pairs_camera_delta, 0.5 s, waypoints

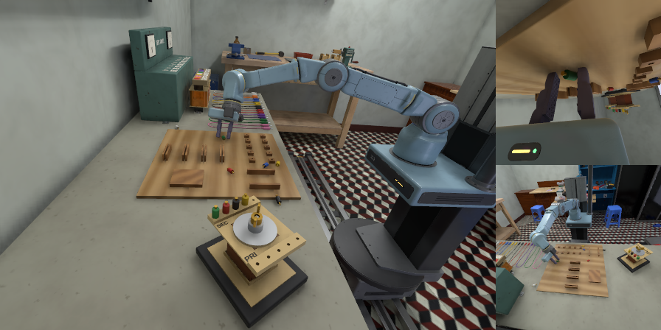R -75 -106 860, -17 98 1, 98 17 -11, 26. Base. Camera 377, 9 -86 -51

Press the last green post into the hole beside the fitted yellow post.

position x=+0 y=+1 z=+0 rotation rx=+0.1 ry=+0.0 rz=+0.0 grip=-26
